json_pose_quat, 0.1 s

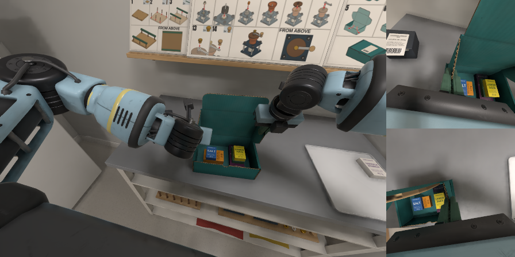R 553 -134 185, 33 3 -94, 14 -99 2, 2. L 525 90 161, 78 1 -63, 0 -100 -2, 2. Base. Head 14 44. Camera 169 19 518, 70 17 -69, 24 -97 0
{"right": {"position": [0.553, -0.134, 0.185], "rotation": [0.003, -0.983, -0.070, -0.169], "gripper": 0.002}, "left": {"position": [0.525, 0.090, 0.161], "rotation": [0.007, -0.902, 0.005, -0.431], "gripper": 0.002}, "base": [0.000, 0.000, 0.000], "head": [0.242, 0.761]}

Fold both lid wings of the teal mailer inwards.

{"right": {"position": [0.546, -0.126, 0.180], "rotation": [0.004, -0.979, -0.008, -0.202], "gripper": 0.000}, "left": {"position": [0.520, 0.080, 0.155], "rotation": [0.023, -0.889, -0.054, -0.455], "gripper": 0.000}, "base": [0.000, 0.000, -0.001], "head": [0.239, 0.761]}
